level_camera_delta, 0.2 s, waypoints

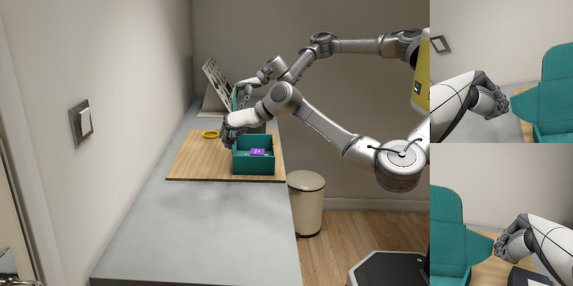R 76 428 1420, -30 89 -34, -92 -17 36, 0, tips 17 44 134, 25 55 135, 7 54 135, -11 56 131. L 37 427 1066, -22 89 39, 97 17 15, 0, tips 17 -44 134, 25 -55 136, 7 -54 136, -11 -55 131. Base. Camera 1449, -1 38 93, 100 3 0

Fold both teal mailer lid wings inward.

R502499488501498501500t500503499i499497499m500498500r500500500 L506501511t500497499i498502499m500501499r500500500 B500500500
